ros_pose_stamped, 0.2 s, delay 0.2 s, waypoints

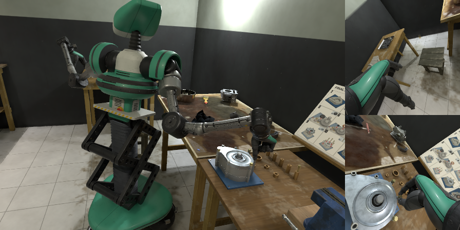R -12 -692 106, 0 0 -100, 97 -24 0, 0, tips 12 37 124, 19 57 126, 6 45 72, -10 40 64, -22 40 57. L 241 677 226, 0 0 -100, -100 0 0, 96, tips 15 12 123, 21 -106 124, 4 -106 125, -13 -107 122, -28 -104 102. Base. Camera -838 -746 581, 81 44 -39, 50 -86 6
right_pose: {position: {x: -0.0123, y: -0.6921, z: 0.1063}, orientation: {x: -0.787, y: -0.617, z: 0.000, w: 0.002}}
right_gripper: {position: 0.0000}
right_thumb: {thumb_x: 0.0118, thumb_y: 0.0373, thumb_z: 0.1241}
right_index: {index_x: 0.0186, index_y: 0.0565, index_z: 0.1262}
right_middle: {middle_x: 0.0061, middle_y: 0.0449, middle_z: 0.0722}
right_ring: {ring_x: -0.0101, ring_y: 0.0405, ring_z: 0.0638}
right_little: {little_x: -0.0218, little_y: 0.0403, little_z: 0.0572}
left_pose: {position: {x: 0.2412, y: 0.6771, z: 0.2256}, orientation: {x: -0.708, y: 0.707, z: -0.002, w: 0.001}}
left_gripper: {position: 0.0960}
left_thumb: {thumb_x: 0.0150, thumb_y: 0.0120, thumb_z: 0.1231}
left_index: {index_x: 0.0211, index_y: -0.1057, index_z: 0.1242}
left_middle: {middle_x: 0.0040, middle_y: -0.1062, middle_z: 0.1253}
left_ring: {ring_x: -0.0126, ring_y: -0.1069, ring_z: 0.1215}
left_little: {little_x: -0.0281, little_y: -0.1044, little_z: 0.1022}
base: {forward: 0.0000, left: 0.0000, turn_left: 0.000}

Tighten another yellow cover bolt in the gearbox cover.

right_pose: {position: {x: -0.0128, y: -0.6923, z: 0.1062}, orientation: {x: -0.787, y: -0.617, z: -0.002, w: -0.001}}
right_gripper: {position: 0.0022}
right_thumb: {thumb_x: 0.0158, thumb_y: 0.0335, thumb_z: 0.1238}
right_index: {index_x: 0.0158, index_y: 0.0599, index_z: 0.1261}
right_middle: {middle_x: 0.0061, middle_y: 0.0448, middle_z: 0.0721}
right_ring: {ring_x: -0.0101, ring_y: 0.0405, ring_z: 0.0634}
right_little: {little_x: -0.0214, little_y: 0.0403, little_z: 0.0564}
left_pose: {position: {x: 0.2407, y: 0.6770, z: 0.2265}, orientation: {x: -0.707, y: 0.707, z: 0.000, w: 0.000}}
base: {forward: 0.0007, left: 0.0005, turn_left: 0.000}
